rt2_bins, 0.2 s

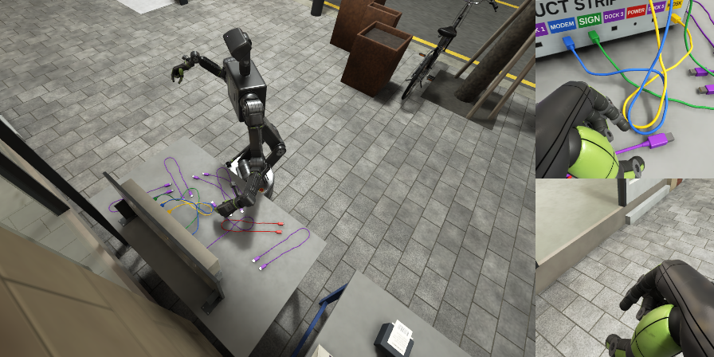R 400 -450 184, 41 45 -80, 74 -67 0, 18, tips 15 24 124, 15 70 125, 6 44 74, -10 40 66, -21 39 60. L 340 571 65, 16 -59 -79, -93 -36 8, 19, tips 15 -23 124, 15 -71 126, 6 -44 74, -10 -40 66, -22 -39 59. Base. Camera 404 1249 1310, -25 -51 -82, -94 34 8

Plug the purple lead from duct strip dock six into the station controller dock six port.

0 128 128 128 128 128 128 207 128 128 128 128 128 128 128 128 128 128 128 128 128 128 128 132 122 115 132 117 121 202 128 128 128 128 128 128 128 128 128 128 128 128 128 128 128 128 128 128
